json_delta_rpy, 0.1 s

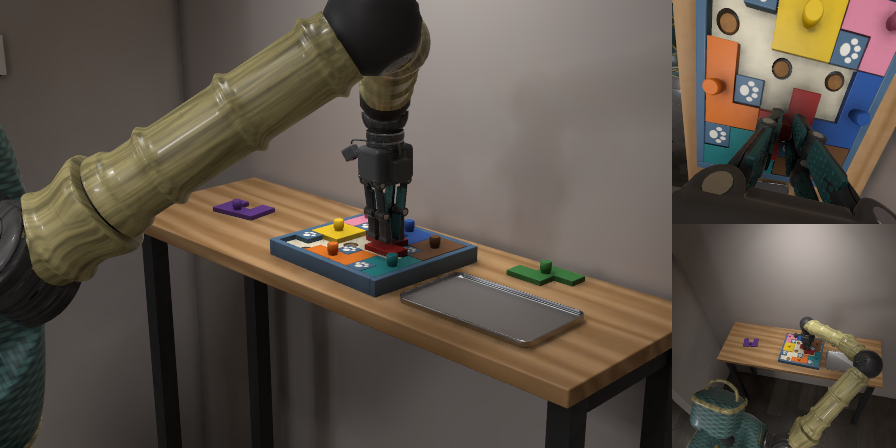R 730 -277 63, 0 -1 -100, 98 -22 1, 15. Base. Camera -530 -1276 597, 71 63 -31, 66 -75 -1

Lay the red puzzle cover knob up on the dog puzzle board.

{"arm": {"position": {"x": 0.2, "y": -0.8, "z": -4.2}, "grip": 0.09}}
